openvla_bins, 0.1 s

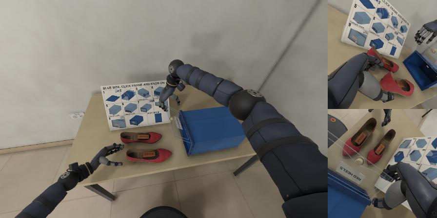R 46 -14 686, 41 58 70, -89 42 17, 60, tips 15 10 124, 21 85 126, 4 84 125, -13 85 122, -27 87 109. L -224 237 630, 94 12 33, 15 70 -70, 78, tips 15 -1 125, 21 -93 126, 4 -94 125, -12 -94 122, -27 -95 107. Base. Head 0 45. Camera 695, 0 -71 -71

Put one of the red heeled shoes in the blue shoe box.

128 128 128 128 128 128 159 128 128 128 128 128 128 128 128 128 128 128 128 128 128 128 135 129 132 128 128 128 207 128 128 128 128 128 128 128 128 128 128 128 128 128 128 128 128 128 128 128 128
